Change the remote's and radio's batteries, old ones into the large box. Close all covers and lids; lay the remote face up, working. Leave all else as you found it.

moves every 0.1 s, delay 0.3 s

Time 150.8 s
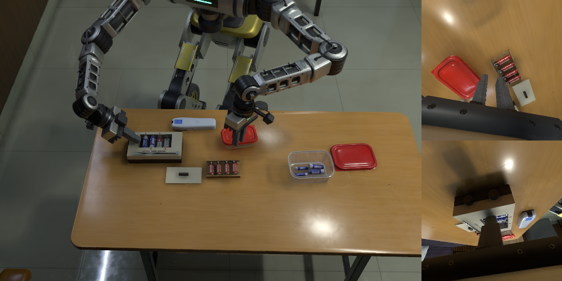C550 R435794497565576498502501600000e399747570 L514783485490599489432485428018e586728520

L445503509498517503500e460504488
L446505509498517504500e461505491
L446507510499518504500
L447508510499520504500
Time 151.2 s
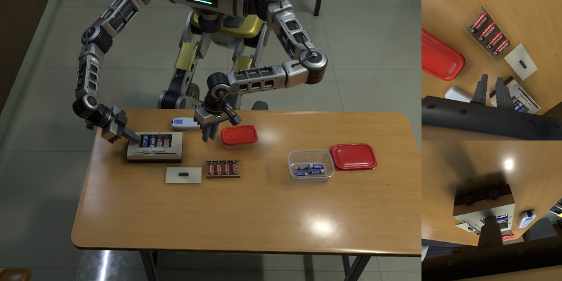C550 R435794497565576498502501600000e399747570 L491784489484598490417481448018e569730513

L447510510499521504500
L450511509499521505500
L460511508500518504500
L472509505500514503500
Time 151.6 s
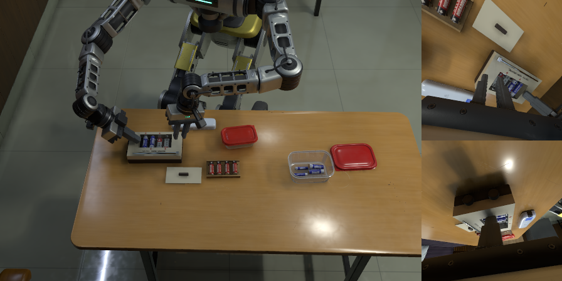C550 R435794497565576498502501600000e399747570 L467786494476597493407475474018e551732509

L486506502499508502500
hold
L500501499
L500501499
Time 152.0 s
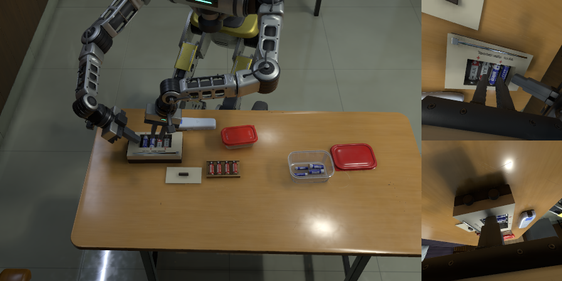C550 R435794497565576498502501600000e399747570 L449791497470595500405470500018e536736511

L499502499
L498507500501499500500
L497513500
L495517499
L494518499
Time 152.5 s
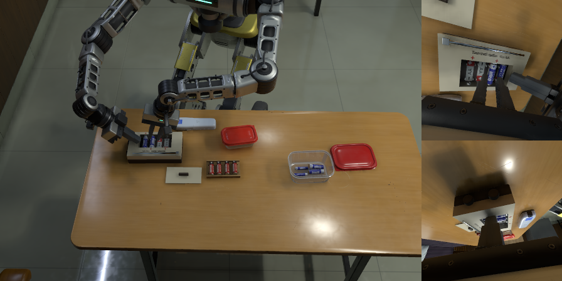C550 R435794497565576498502501600000e399747570 L448791497469595500405469502018e536737511

L496513500500499500500
L498507500
L499504499
hold
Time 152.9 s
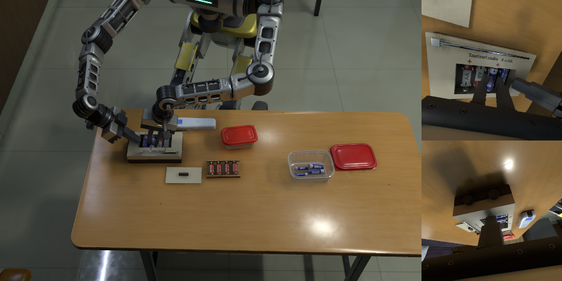C550 R435794497565576498502501600000e399747570 L446798497469595501405469501018e533740512

hold
L500502499500500500483
hold
hold
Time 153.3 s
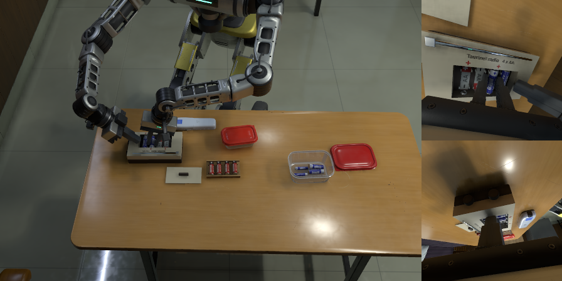C550 R435794497565576498502501600000e399747570 L446799498469595500405469501017e533741512

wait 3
L500500499
L500498499
L500493499e500493498
L499488500e500489497
L500487500e502493498
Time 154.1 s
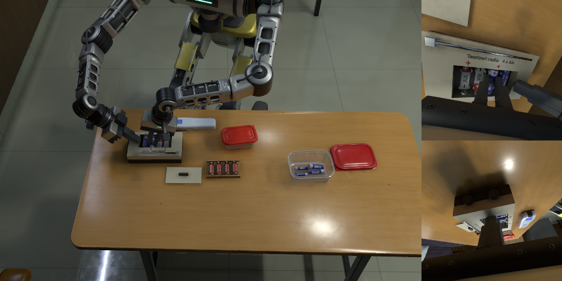C550 R435794497565576498502501600000e399747570 L446799497469595500405469501013e533741512

L501492500e501497499
L500497499e501499500
Le499499500
hold
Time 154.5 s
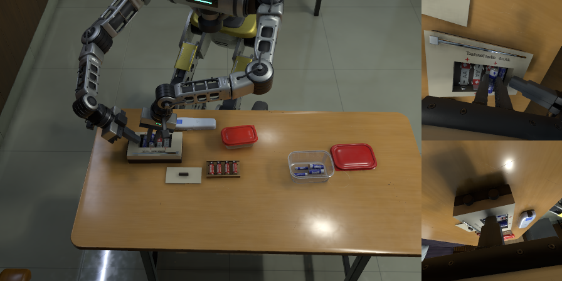C550 R435794497565576498502501600000e399747570 L446794498469595500405469501013e533738511

hold
L501495500
L506490499500499500500
L520487494501493499500
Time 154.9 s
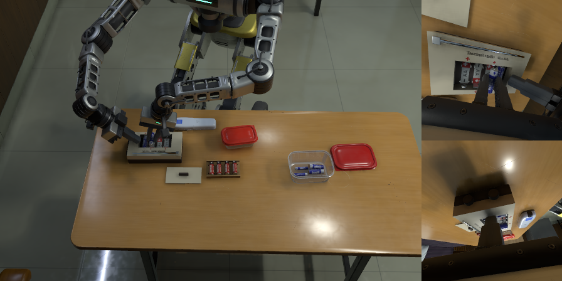C550 R435794497565576498502501600000e399747570 L446794497469595500405469501013e533737511

L534488490501487497500
L545490488501482496500
L552493487501479496500
L555496486502479496500e544492501
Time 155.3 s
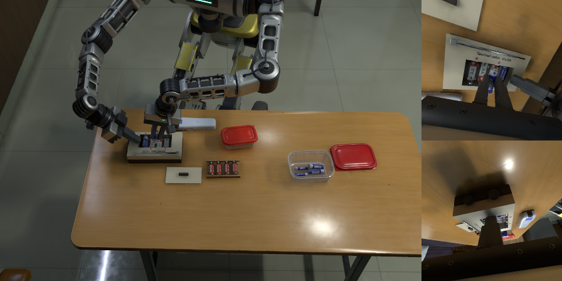C550 R435794497565576498502501600000e399747570 L454788495471596497405471491013e541735510

L555497486502479495500e540490503
L555498487502480495500
L555498487502481496500
L554499487502482497500
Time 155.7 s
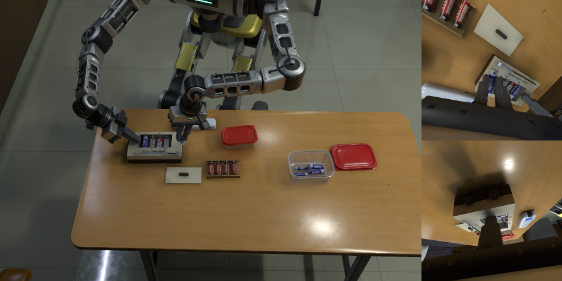C550 R435794497565576498502501600000e399747570 L478786490478597491411476461013e560731510

L554499487503482497500
L554500487503482497500
L554500487503482497500
L554501487503482497500e530492517
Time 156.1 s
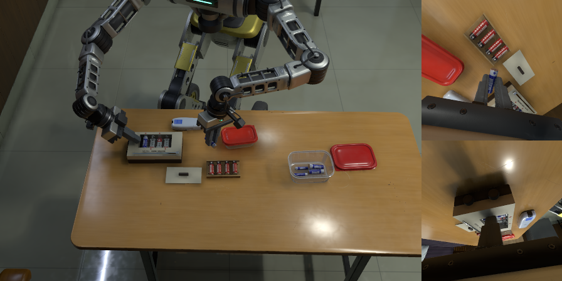C550 R435794497565576498502501600000e399747570 L502784484485598489425482437013e577730515

L555502487503482497500
L554502487503481497500
L554503488504481498500
L554503488504480498500
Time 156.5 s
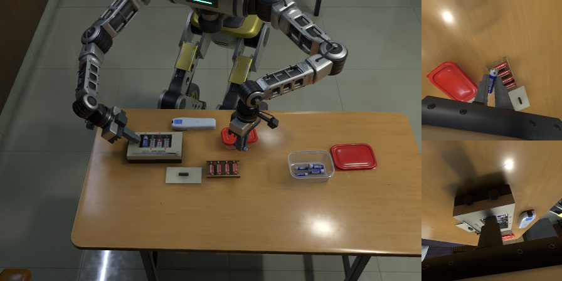C550 R435794497565576498502501600000e399747570 L523784480491599490442487420013e588728521

L554504488504479498500
L553506489504477498500
L551507489504476498500
L541507491504480499500
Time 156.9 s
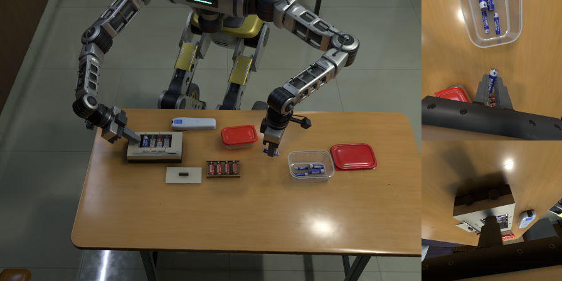C550 R435794497565576498502501600000e399747570 L547785475497600493468493405013e598727529

L529506494503485500500
L515503496502492499500
L504501498501497499500
hold
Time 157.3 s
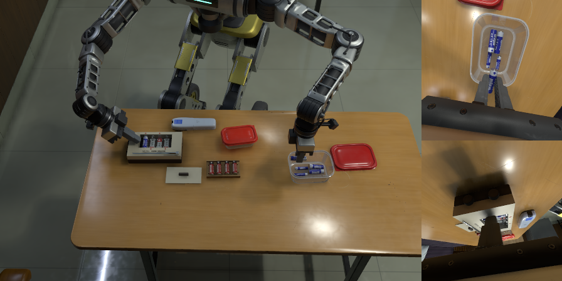C550 R435794497565576498502501600000e399747570 L567788471499600499500499400013e602727534

hold
L499506500
L500512499499501500500
L500520499
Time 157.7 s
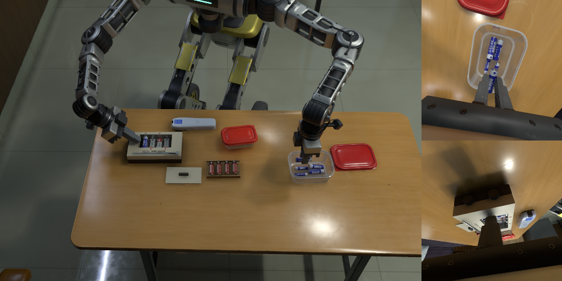C550 R435794497565576498502501600000e399747570 L569788470500600500505500400013e602727534

L500526500e498503498
L499526500
L499521499
L500514500
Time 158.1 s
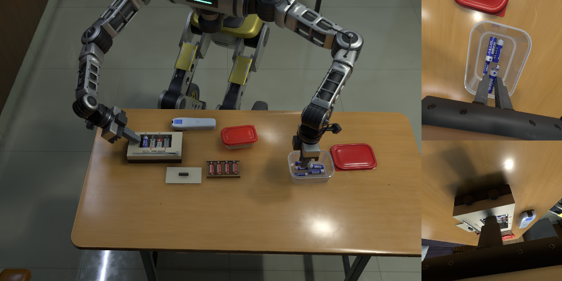C550 R435794497565576498502501600000e399747570 L569796470500600500504500400013e602728533

L500508500500500500510
L500503500500500500504
hold
hold
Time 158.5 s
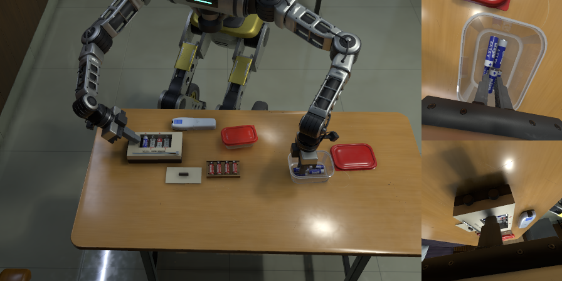C550 R435794497565576498502501600000e399747570 L569803470500600499504499400016e601730533

hold
L499501499
hold
hold
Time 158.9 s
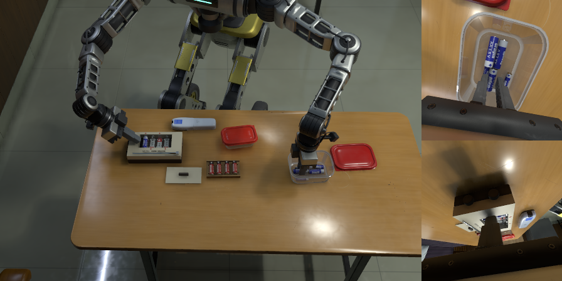C550 R435794497565576498502501600000e399747570 L569803470500600499504499400017e601730533

hold
R499508502 L500491500
R498505502 L499481500
R497501502 L495472501500501500500
R495496501 L489468502500503500500
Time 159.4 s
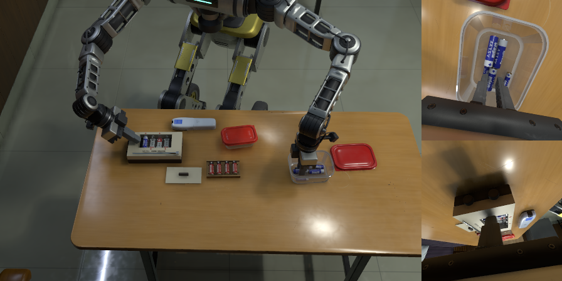C550 R435794497565576498502501600000e399747570 L569803470500600499504499400017e601730532

R493496499 L473473505498510500500
R491498498500499500500 L458484509497516500500
R493503499 L449491510496520500500
R496505499 L447493511496522501500e486498486
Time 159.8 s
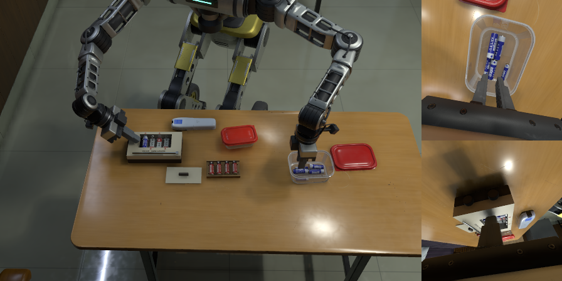C550 R434793497564577498502500600000e398746570 L565790471500600499500499400017e602727533

R499508500 L446494511497521501500
R499508500 L446495511497520502500
R499509500 L446497511497519502500
R499510500 L445498511497518502500
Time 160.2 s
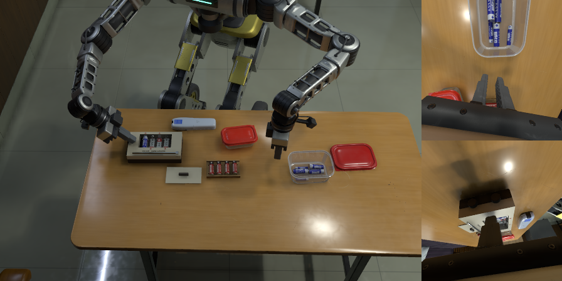C550 R431794497564576499501500600000e399746569 L543786475498600493470493405017e596727527

R499511500 L445498511497518502500
L445499512497518502500e469500482
L445500512498517503500
L445500511498517503500
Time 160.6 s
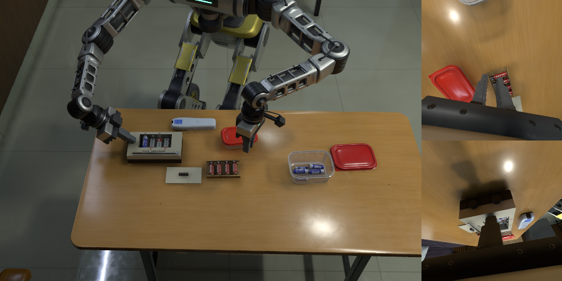C550 R431794497565576499501500600000e400746569 L522784480494599490447488416017e588728521

L445501511498518503500
L444502512498518503500
L445504512498518503500
L445505512498519503500
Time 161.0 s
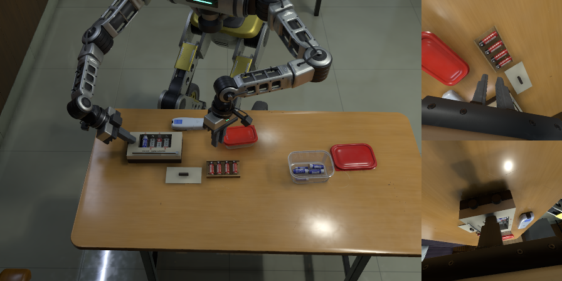C550 R431794497565576499501500600000e400746569 L495784486487598488425482436017e569730512

L445506512499520504500e458502496
L445507512499521505500
L446510512499522505500
L448513512499522505500
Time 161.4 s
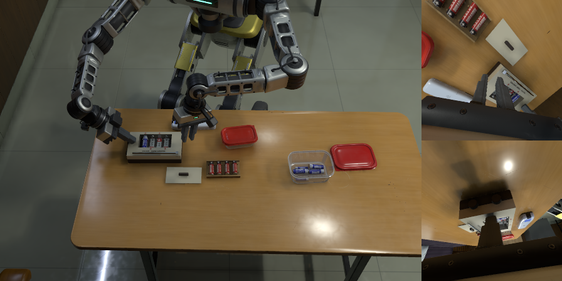C550 R431794497565576499501500600000e400746569 L473785490480598490412478457017e555732510

L458512510499519504500
L471510507500515503500
L485506503500508502500
hold
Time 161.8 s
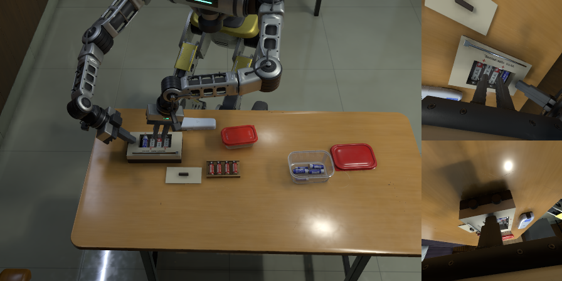C550 R431794497565576499501500600000e400746569 L447789496471596497405471491017e533735511

hold
hold
L500501499500500500500
L500501499
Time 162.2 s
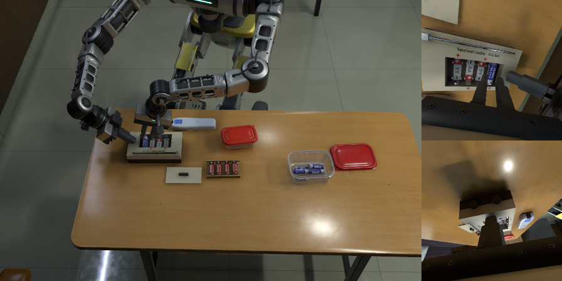C550 R431794497565576499501500600000e400746569 L442791498469595500405469501017e530737512

L499504499
L498511499
L496516500
L495518500
L495515500
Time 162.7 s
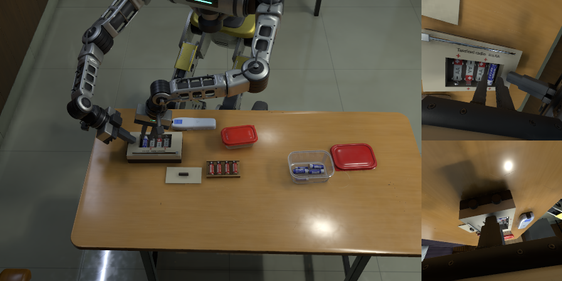C550 R431794497565576499501500600000e400746569 L442792498469595500405469501017e529737512

L497511500
L498506499
hold
hold
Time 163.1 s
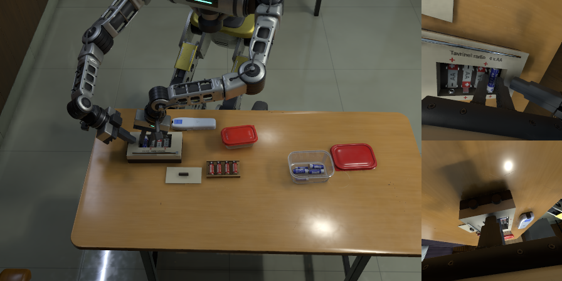C550 R431794497565576499501500600000e400746569 L440798498469595500405469501017e527740513

L500503500500500500483
hold
hold
L500503500
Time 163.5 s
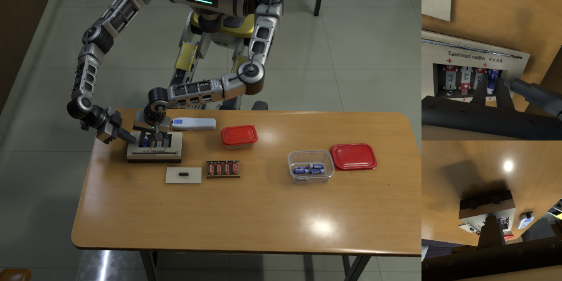C550 R431794497565576499501501600000e400746569 L440799498469595500405469501014e527740514

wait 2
L500501500
L500498500
L500494500
L500489500
L500487500
L500489500
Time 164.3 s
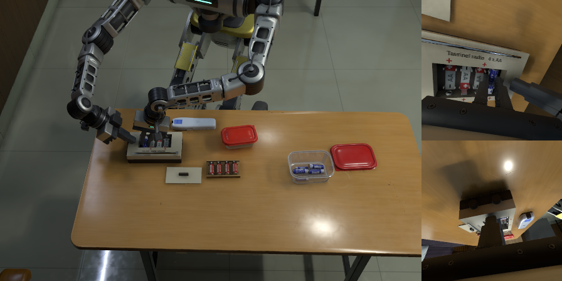C550 R431794497565576499501500600000e400746569 L440798498469595500405469501013e527740514

L500495499
hold
hold
hold
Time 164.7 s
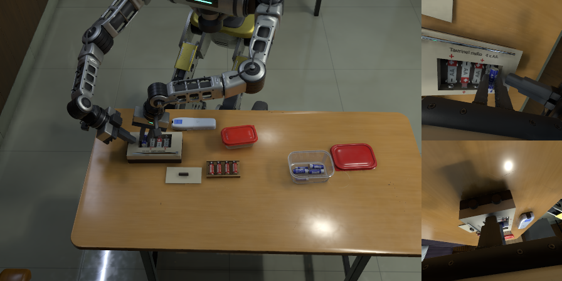C550 R431794497565576499501501600000e400746569 L440794498469595500405469501013e527738513

R499504502 L501496499e501494498
R498498503501504503500 L505491499500499499500
R494491509501511506500 L515487497500496499500
R491484514501518508500 L523486495501493499500
R488483519502524509500 L530487493501491498500
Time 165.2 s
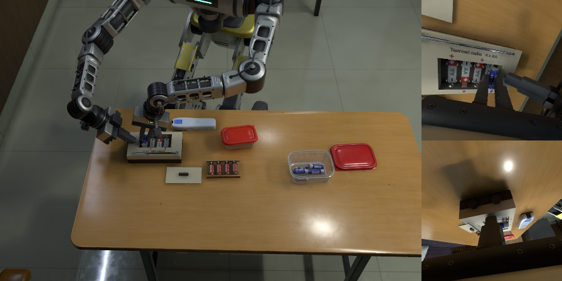C550 R431794497565576499502500600000e398746570 L440792497469595500405469501013e528736512

R486484525504530511500e465486542 L536490492501488497500
R484484531506535512500 L541492491500485497500
R482482536509539512500 L546493490500484497500
R479481542511542512500 L550494489501483496500
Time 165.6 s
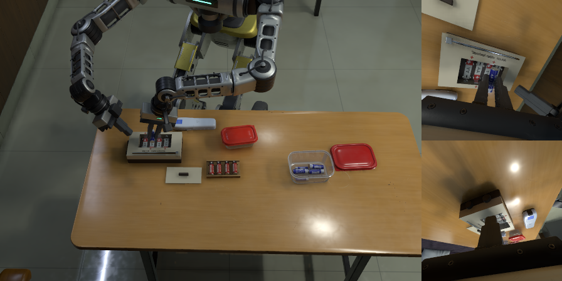C550 R428789502554583486526500597000e387745581 L449787496471596498405471492013e536734510

R478480546514543511500 L552495489502483496500e542493503
R478481547516544508500 L553497490502483497500e540492505
R480482546518545506500 L553498490502484497500
R482483544519545503500 L553499489502484497500
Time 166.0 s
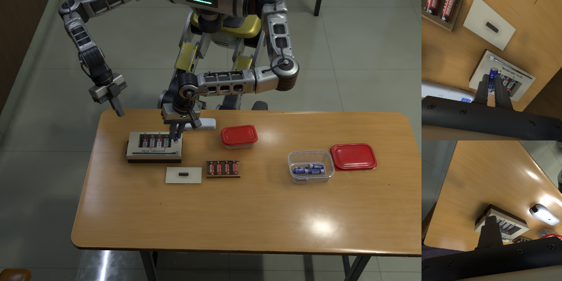C550 R419781518524593473575500566000e375737598 L469784491476597492408475469013e553732509

R487486534516538501500 L553499489502484497500
R492490523512528500500 L553500490502485497500
R497495513508515500500 L553501490502485497500
R499498505503505500500 L553501489502485497500
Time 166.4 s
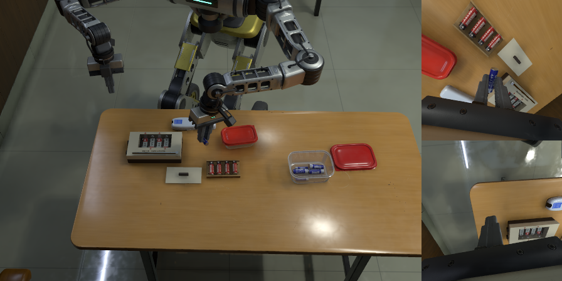C550 R410773538501599489600499505000e372730604 L492782487483598489418479446013e571729513

L553502489502485497500e529494518
L553502490502485498500e529492520
L553502490502485498500
L553503490503484498500
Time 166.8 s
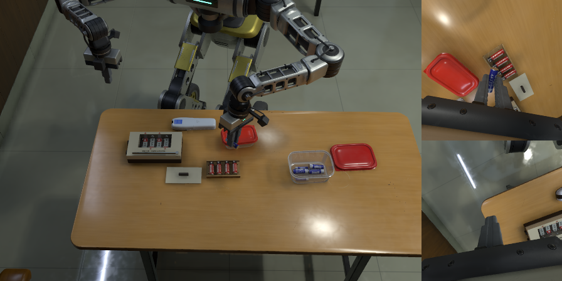C550 R408770544500600500598500478000e371729605 L516783482489599489432484428013e586728520

L552504490503484498500
L553505490503484498500
L552505490503483499500
L552505490503482499500
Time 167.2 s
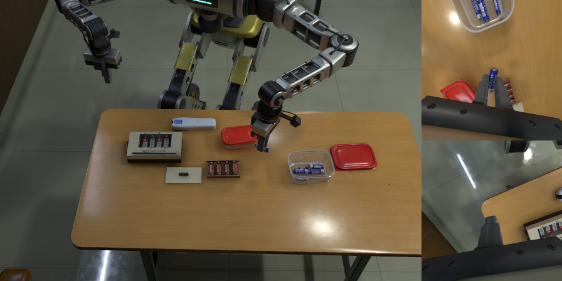C550 R408770544500600500598500478000e371729605 L539783478494599490450489414013e598726529

L552506491504480499500
L551507491504479499500
L542507492503482499500
L530506495503486499500
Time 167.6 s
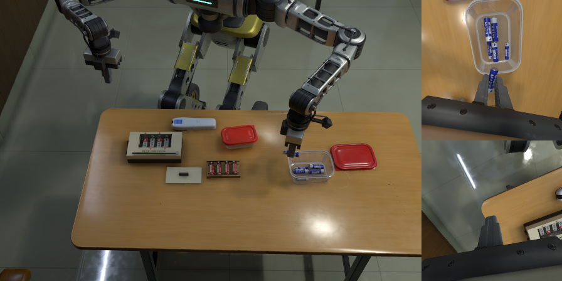C550 R408770544500600500598500479000e371729605 L562786474498600494474494404013e604725536

L516503497502491499500
L506501499
hold
hold
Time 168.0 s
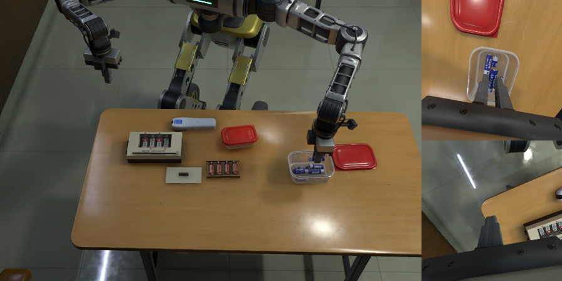C550 R408770544500600500598500479000e371729605 L581789471499600500501500400013e606726538

hold
hold
hold
L499499500
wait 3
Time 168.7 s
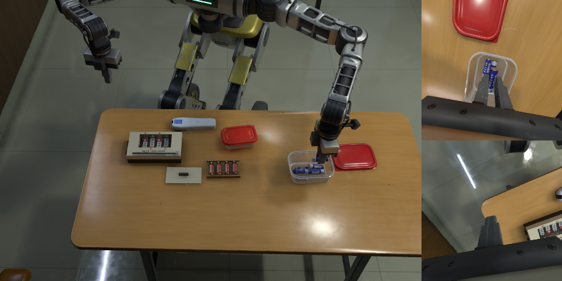C550 R408770544500600500598500479000e371729605 L582789471500600500504500400013e606726538

L500505501
L500511501
L501518501499500500500
L501523500
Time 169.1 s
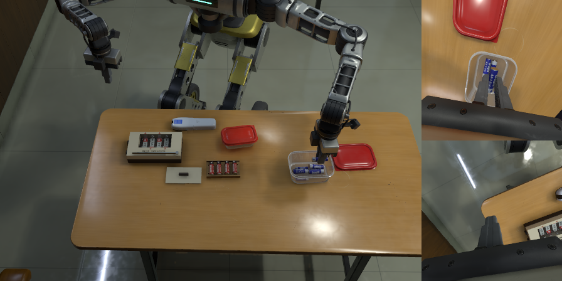C550 R408770544500600500598500479000e371729605 L582789471500600500504500400013e606726538

L500523500
L499519500
L500512500
L501506500500500500510
